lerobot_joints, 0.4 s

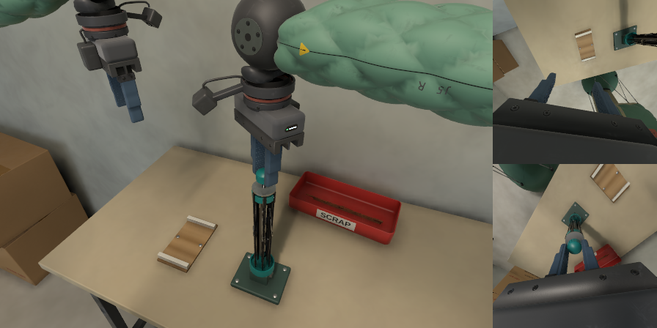R joints 111 25 -89 112 -68 92 -66, 602 59 1040, 0 0 -100, 45 90 0, 26. L joints 130 65 -103 123 117 -101 40, 561 323 1101, 0 0 -100, -32 -95 0, 70. Torso joints 487. Camera 295 -122 1322, 65 46 -60, 57 -82 -2
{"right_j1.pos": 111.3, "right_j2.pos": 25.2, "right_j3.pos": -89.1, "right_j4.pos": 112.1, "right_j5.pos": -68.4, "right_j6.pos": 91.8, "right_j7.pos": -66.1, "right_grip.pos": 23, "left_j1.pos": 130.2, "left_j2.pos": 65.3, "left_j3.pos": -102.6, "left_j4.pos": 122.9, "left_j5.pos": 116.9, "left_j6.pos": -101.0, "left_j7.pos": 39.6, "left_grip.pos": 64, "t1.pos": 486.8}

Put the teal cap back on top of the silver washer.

{"right_j1.pos": 108.0, "right_j2.pos": 25.0, "right_j3.pos": -86.3, "right_j4.pos": 112.3, "right_j5.pos": -70.6, "right_j6.pos": 94.0, "right_j7.pos": -93.1, "right_grip.pos": 1, "left_j1.pos": 130.2, "left_j2.pos": 65.4, "left_j3.pos": -102.6, "left_j4.pos": 122.9, "left_j5.pos": 116.9, "left_j6.pos": -101.0, "left_j7.pos": 39.6, "left_grip.pos": 64, "t1.pos": 487.0}
